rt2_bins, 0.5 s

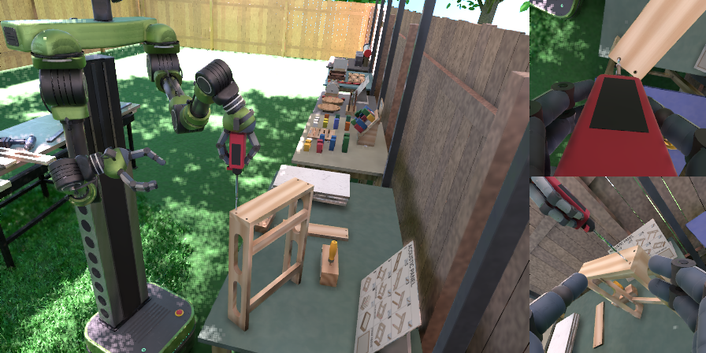R 479 -260 1396, 89 41 -20, 22 -77 -60, 54, tips 0 -36 145, 12 35 146, -12 35 146. L 670 -129 1443, -2 0 -100, 94 34 -2, 35, tips 0 26 144, 12 -26 146, -12 -26 146. Base. Camera 1154 -918 1867, -40 79 -46, 88 47 6

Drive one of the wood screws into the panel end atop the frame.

0 128 128 128 128 128 128 144 128 128 128 128 128 128 128 128 128 128 128 121 128 128 128 214 128 128 128 128 128 128 128 128 128 128 128 128
